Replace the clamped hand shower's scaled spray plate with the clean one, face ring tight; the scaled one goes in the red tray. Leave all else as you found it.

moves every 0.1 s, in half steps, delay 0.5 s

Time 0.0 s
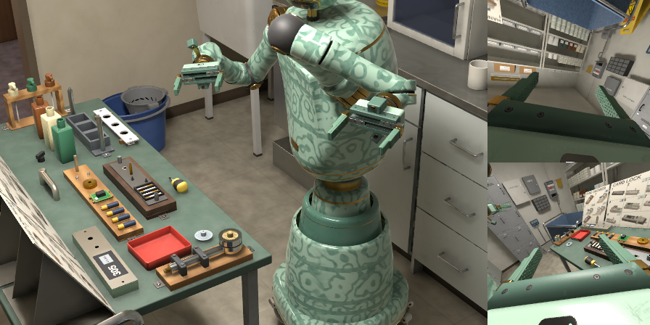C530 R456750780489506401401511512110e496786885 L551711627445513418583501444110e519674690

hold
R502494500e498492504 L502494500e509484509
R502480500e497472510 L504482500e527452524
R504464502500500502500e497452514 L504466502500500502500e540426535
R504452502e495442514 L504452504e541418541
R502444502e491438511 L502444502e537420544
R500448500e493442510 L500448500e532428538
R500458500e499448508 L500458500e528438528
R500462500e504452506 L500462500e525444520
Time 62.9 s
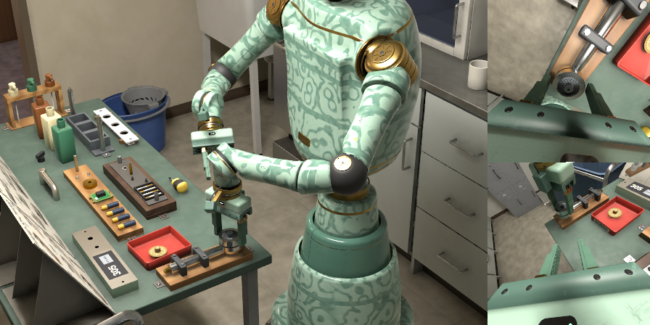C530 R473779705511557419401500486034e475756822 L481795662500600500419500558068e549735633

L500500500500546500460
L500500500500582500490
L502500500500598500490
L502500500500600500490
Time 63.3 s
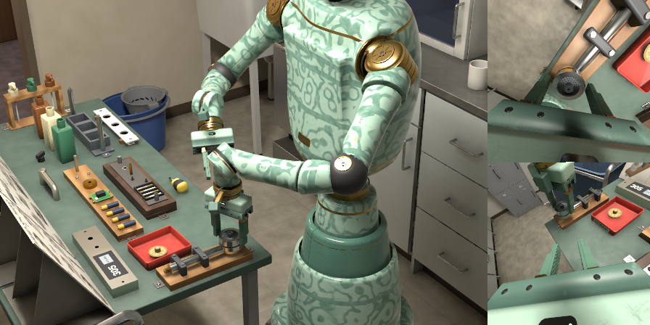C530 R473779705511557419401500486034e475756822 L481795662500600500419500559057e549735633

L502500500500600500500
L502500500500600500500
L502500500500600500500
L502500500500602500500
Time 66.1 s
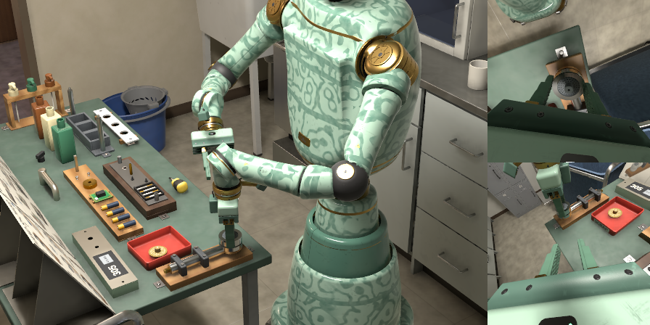C530 R473779705511557419401500486034e475756822 L481795662501600500493500400057e550741636

hold
hold
hold
L500500500500498500519
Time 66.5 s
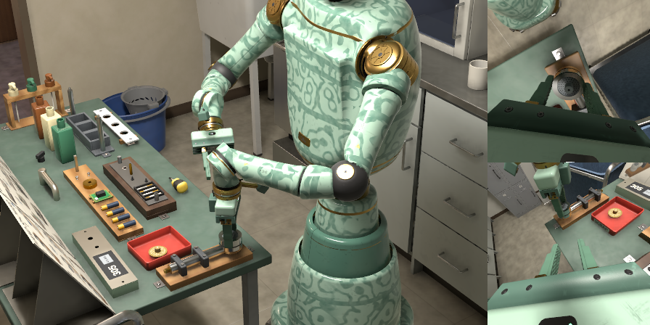C530 R473779705511557419401500486034e475756822 L481795662501600500487500401057e550741636

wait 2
L502498500500498500500
L502494500
L500478500
L500462500498500502500
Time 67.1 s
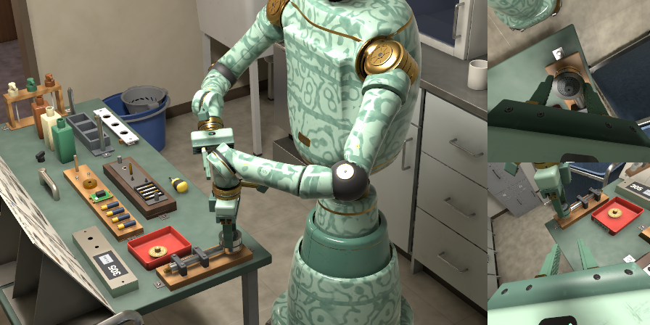C530 R473779705511557419401500486034e475756822 L481795662501600500488500401076e550741636

L507450490492500505500
L511448479485500509500
L520460465475500516500
L525474453465500522500
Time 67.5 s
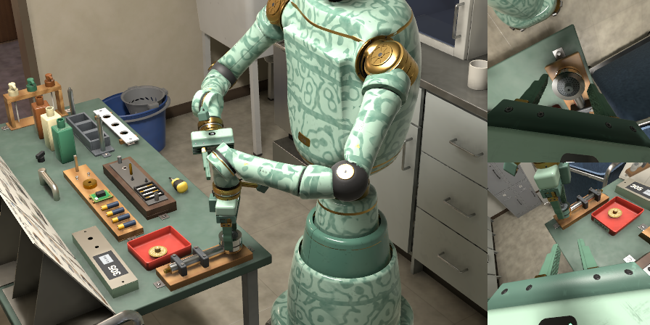C530 R473779705511557419401500486034e475756822 L481794662501600500489500401076e549740636

L529482448462500524500
L529482448460500524500
L529480448460500524500
L529478448460500524500
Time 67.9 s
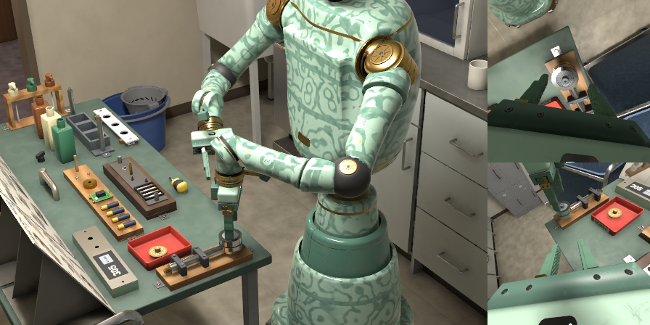C530 R473779705511557419401500486034e475756822 L483783657492599489489488401076e553735631

L529478450462500524500
L529478452462500524500
L527480458467500520500
L522484463471500516500
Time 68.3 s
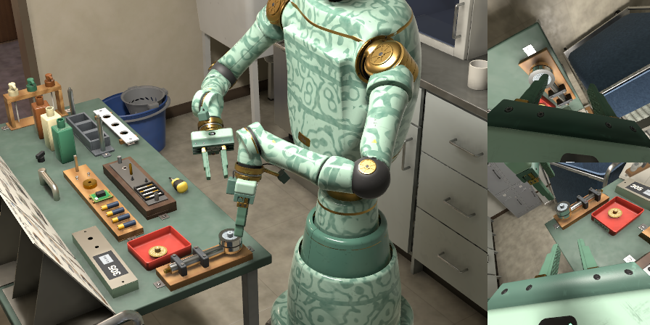C530 R473779705511557419401500486034e475756822 L489780647477591464494462408076e564734627

L518486471475500514500
L513490481481500511500
L507492488
L502498498498500502500
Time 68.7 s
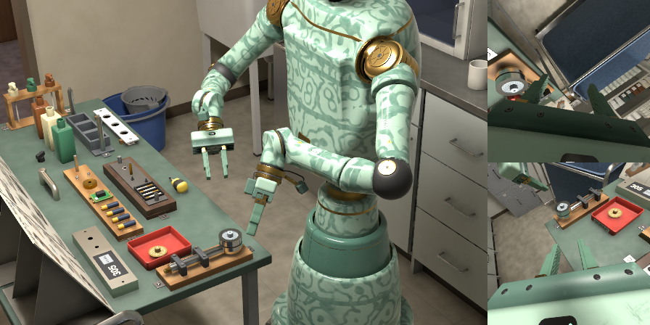C530 R473779705511557419401500486034e475756822 L495775637462572442503438421076e575733624

hold
hold
hold
hold
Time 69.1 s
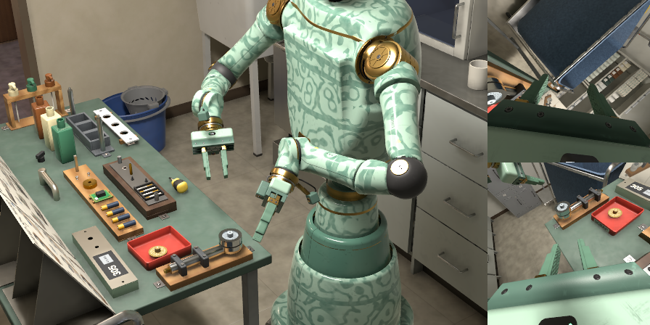C530 R473779705511557419401500486034e475756822 L498772631456558432510427432076e580732624

hold
hold
hold
hold
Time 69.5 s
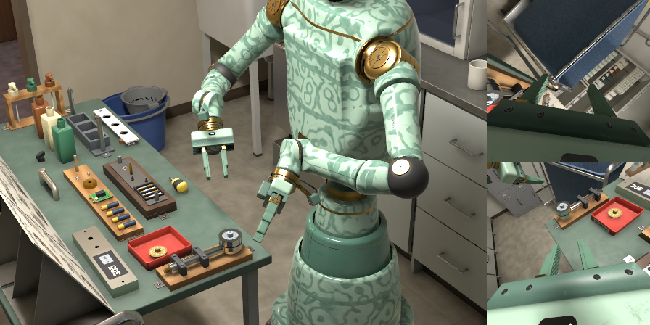C530 R473779705511557419401500486034e475756822 L498772631455558432510427432076e580732624

hold
hold
hold
hold
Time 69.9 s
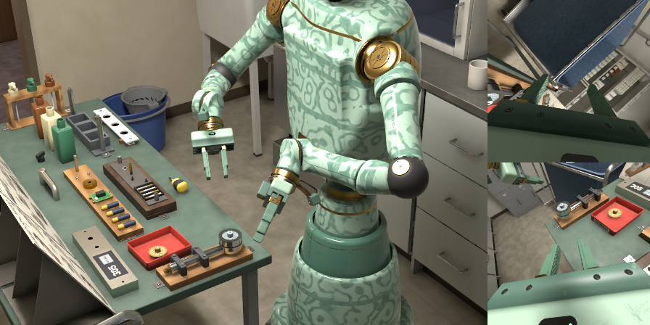C530 R473779705511557419401500486034e475756822 L498772631455558432510427432076e580732624

hold
hold
hold
hold
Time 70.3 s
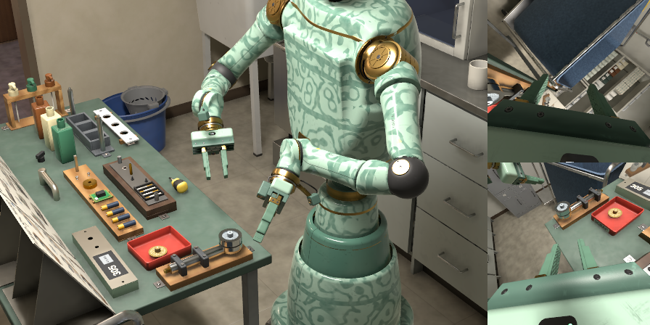C530 R473779705511557419401500486034e475756822 L498772631455558432510427432076e580732624

done
